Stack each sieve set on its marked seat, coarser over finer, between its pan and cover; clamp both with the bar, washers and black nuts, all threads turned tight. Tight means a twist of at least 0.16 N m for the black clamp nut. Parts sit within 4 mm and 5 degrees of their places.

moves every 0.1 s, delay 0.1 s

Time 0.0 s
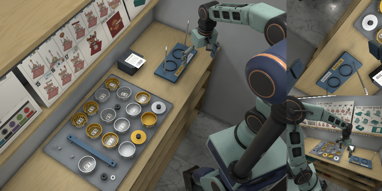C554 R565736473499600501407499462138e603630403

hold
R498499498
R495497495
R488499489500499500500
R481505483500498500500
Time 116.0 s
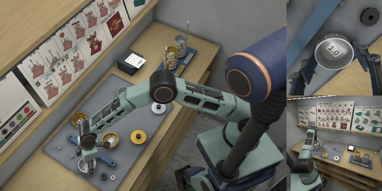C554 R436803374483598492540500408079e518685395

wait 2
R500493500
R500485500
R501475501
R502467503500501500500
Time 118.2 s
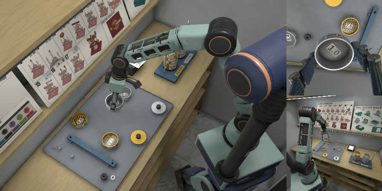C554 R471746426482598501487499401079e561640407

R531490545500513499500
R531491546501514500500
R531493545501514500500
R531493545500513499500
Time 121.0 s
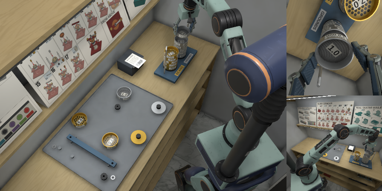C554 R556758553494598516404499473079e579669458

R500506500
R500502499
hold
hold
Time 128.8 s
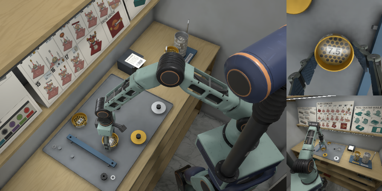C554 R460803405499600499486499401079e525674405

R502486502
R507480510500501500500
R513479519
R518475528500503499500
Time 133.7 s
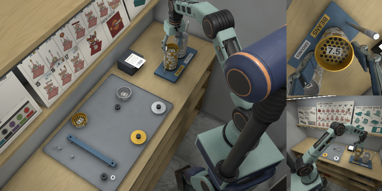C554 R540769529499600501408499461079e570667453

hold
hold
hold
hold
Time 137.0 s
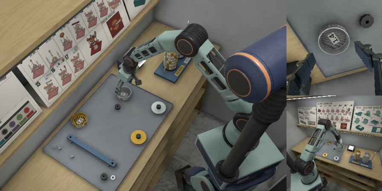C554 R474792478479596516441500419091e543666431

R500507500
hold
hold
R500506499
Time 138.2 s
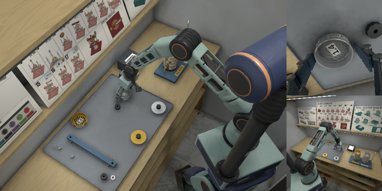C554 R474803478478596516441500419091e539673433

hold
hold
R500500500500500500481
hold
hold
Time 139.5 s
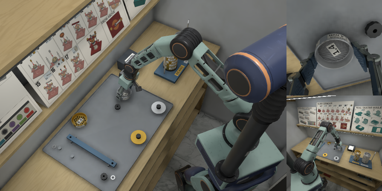C554 R474802478478596515441499419078e540672433

R512472512
R519467518500503500500
R523462522500505500500
R525460525500506500500
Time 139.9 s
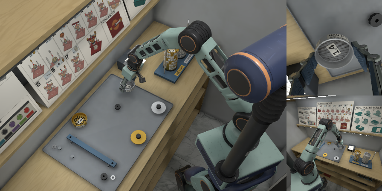C554 R480789484479596516438499421078e546665433

R527460526500507500500
R528460526500508500500e520481496
R528460526500508500500e518483495
R528460527500508499500
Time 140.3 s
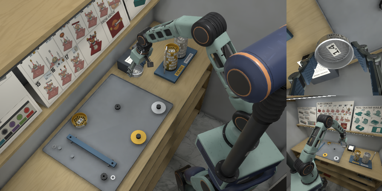C554 R492771495480596518430499428078e557655433

R529462528500509499500
R530463529500509500500
R531465529500509500500
R533466531500510500500
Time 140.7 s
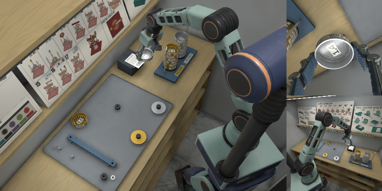C554 R505754507483596520422499438078e565649432

R534470531500510500500
R535473532500509500500
R538476534500509500500
R539482535500510500500
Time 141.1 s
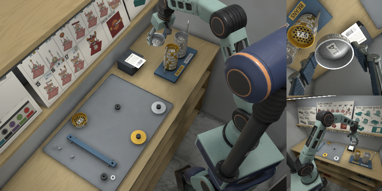C554 R520741521486596522413499450078e571647433

R540488536500509499500
R541494536500508499500
R542500536500508500500
R540507535501508500500
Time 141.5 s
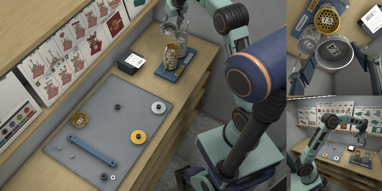C554 R538737537489597523408499462078e575651440

R537514532501507500500
R530522526501506500500
R523527520500505500500
R514528512
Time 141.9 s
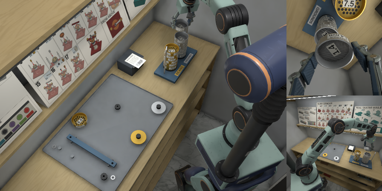C554 R553744550491597524404499472078e580658450

R508526506501502500500
R504520502
R501513501
R500507500
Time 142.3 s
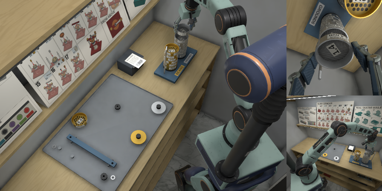C554 R556755553492597525403499474078e580662454

hold
hold
hold
R499504500
R498510501
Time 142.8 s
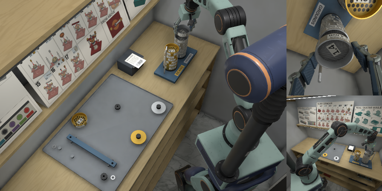C554 R556756553492596525403499474078e580663454

R498514501
R499514501
R499510500
R500507500
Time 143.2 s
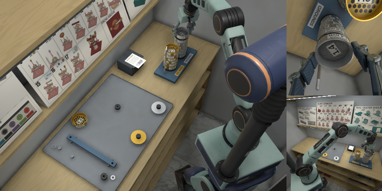C554 R555761554492597525403499474078e580665456

R500504500
R500503500500500500512
hold
hold
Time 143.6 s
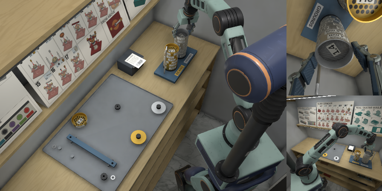C554 R555763554492596525403499474081e579666456

hold
hold
hold
R501492500
R500483500
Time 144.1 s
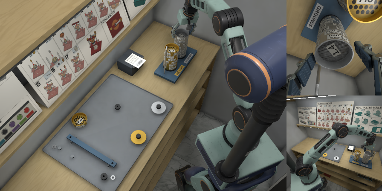C554 R555763553492597525403499474091e579666456

R498473498
R493469493
R481469484501498500500
R470474474502497500500
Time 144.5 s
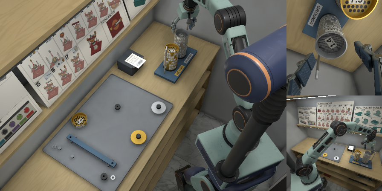C554 R553752551492596525404499474091e580662453

R462484467502497500500
R459493465502497500500
R458500465502496501500
R457503464502496501500
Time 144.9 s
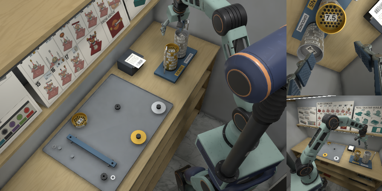C554 R536746537490595528405499469091e575652442

R457505463503496501500
R457507464503495501500
R458510464502495501500
R459511464502495501500
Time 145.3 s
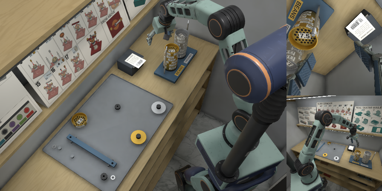C554 R518748521487594532407500462091e569647431

R458512464503495502500
R458512465503495502500
R459513465503495502500
R458514465503494502500
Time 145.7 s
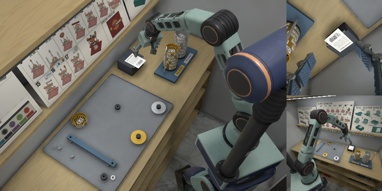C554 R500754505482592535410499456091e562646424

R459514465503494502500
R459515465503495502500
R459516465503495501500
R458515464503494502500
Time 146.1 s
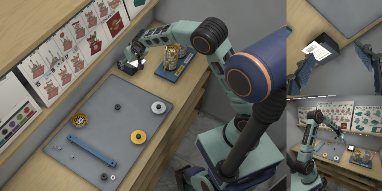C554 R482760489477590537414499449091e553648416

R459515465504494502500
R460516466503495502500
R459517465503495502500
R459516466503495503500
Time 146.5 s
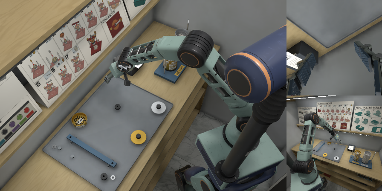C554 R464767474472587540419500442091e542653407

R459517464503495503500
R459517466503495502500
R460518466503495502500
R460519467502495502500
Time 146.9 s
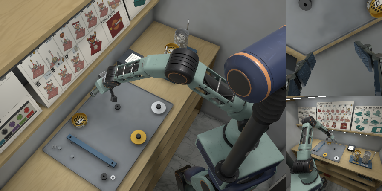C554 R446775458466585541423500436091e532662397

R460520466502496502500
R462521467502496502500
R465521470502496502500
R470520475502497502500
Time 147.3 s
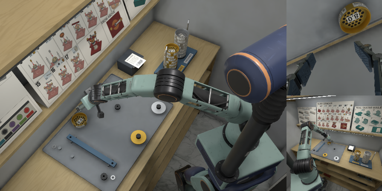C554 R429784444462583541427500432091e523674387

R476519480501498502500
R483518485
R489515490500499501500
R494513494
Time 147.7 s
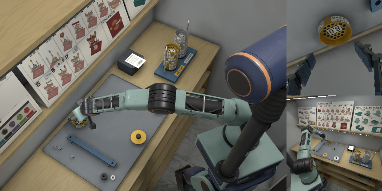C554 R420792435460582541429500430091e517686382

R498507498
hold
hold
hold
hold
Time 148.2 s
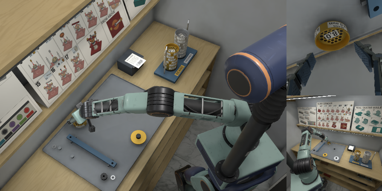C554 R419794434459581541429500430091e516689382

R500506499
R500512498499500500500
R501517497
R501517498
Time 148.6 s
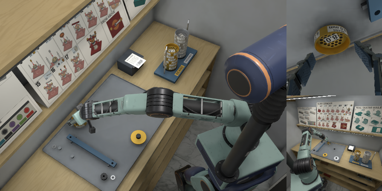C554 R419798434459582541429499430091e516690382

R500515499
R500510500
R501506500
R500502500
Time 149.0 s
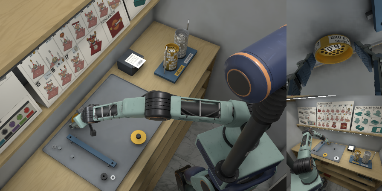C554 R419803434459582541429499430091e514695381

hold
hold
R500500500500500500482
hold
hold
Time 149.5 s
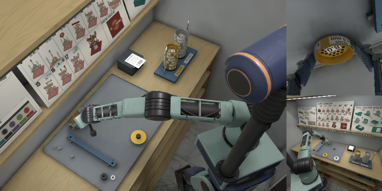C554 R419804434459582541429499430090e514695381

hold
hold
hold
R500500500500500500494
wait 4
R501493500
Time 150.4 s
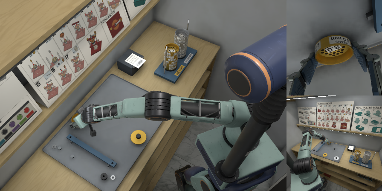C554 R419804434459582541429499430078e514695381

R502486501
R509481506
R519480513499501500500
R528477520499503500500
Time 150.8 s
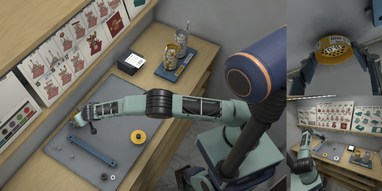C554 R421799435459582541429499430078e516690381

R534475523500505499500
R537474525500506499500
R539474527500507499500
R540474528500507500500
